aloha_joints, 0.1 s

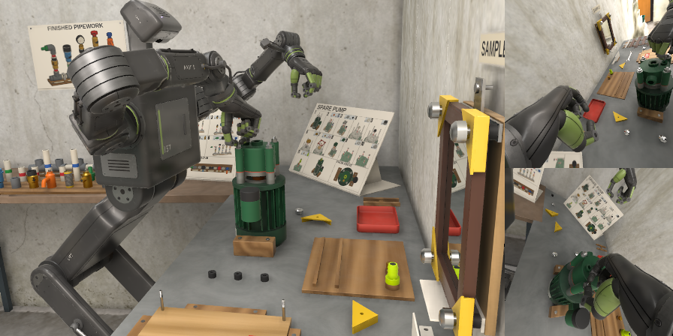R joints 121 46 -95 134 106 -53 21, 299 -37 260, 0 1 -100, 34 94 1, 1, tips 18 35 106, 19 58 108, 6 44 64, -10 41 57, -21 41 52. L joints 117 86 -82 114 119 -75 4, 371 297 338, 0 -26 -97, -82 55 -15, 8, tips 18 -30 106, 18 -64 108, 6 -44 74, -10 -40 66, -22 -39 60. Torso joints 325. Base. Camera 723 -1034 487, -36 90 -25, 93 36 -5
[2.048, 1.507, -1.435, 1.995, 2.070, -1.310, 0.067, 0.09, 0.018, -0.030, 0.106, 0.018, -0.064, 0.108, 0.006, -0.044, 0.074, -0.010, -0.040, 0.066, -0.022, -0.039, 0.060, 2.120, 0.808, -1.652, 2.333, 1.853, -0.921, 0.359, 0.01, 0.018, 0.035, 0.106, 0.019, 0.058, 0.108, 0.006, 0.044, 0.064, -0.010, 0.041, 0.057, -0.021, 0.041, 0.052, 0.325, 0.000, 0.000, 0.000]

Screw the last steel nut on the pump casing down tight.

[2.049, 1.506, -1.435, 1.995, 2.070, -1.310, 0.068, 0.09, 0.018, -0.030, 0.107, 0.018, -0.064, 0.108, 0.006, -0.044, 0.074, -0.010, -0.040, 0.066, -0.021, -0.039, 0.060, 2.236, 0.770, -1.710, 2.423, 1.652, -0.968, 0.869, 0.00, 0.018, 0.042, 0.103, 0.020, 0.050, 0.103, 0.006, 0.044, 0.064, -0.010, 0.041, 0.057, -0.021, 0.041, 0.051, 0.325, 0.000, 0.000, 0.000]
